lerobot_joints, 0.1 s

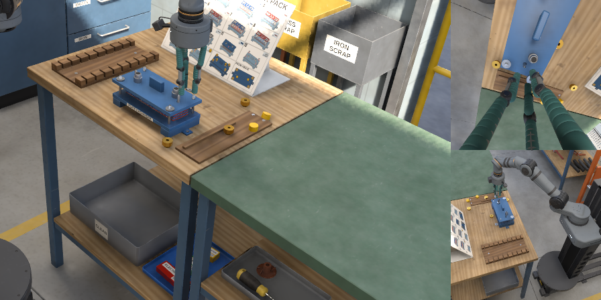R joints 39 10 51 62 -20 78 -45, 505 -454 991, 3 1 -100, 44 90 2, 26. Torso joints 818. Base. Camera -559 -1476 1812, 64 52 -57, 68 -73 10
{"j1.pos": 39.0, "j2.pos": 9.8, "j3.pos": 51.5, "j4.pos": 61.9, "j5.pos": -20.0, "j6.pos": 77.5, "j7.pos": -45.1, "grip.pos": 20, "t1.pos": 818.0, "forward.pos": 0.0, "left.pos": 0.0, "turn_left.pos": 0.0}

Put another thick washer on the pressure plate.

{"j1.pos": 41.1, "j2.pos": 5.1, "j3.pos": 60.7, "j4.pos": 43.8, "j5.pos": -23.6, "j6.pos": 87.6, "j7.pos": -46.9, "grip.pos": 13, "t1.pos": 818.1, "forward.pos": 0.0, "left.pos": 0.0, "turn_left.pos": 0.0}
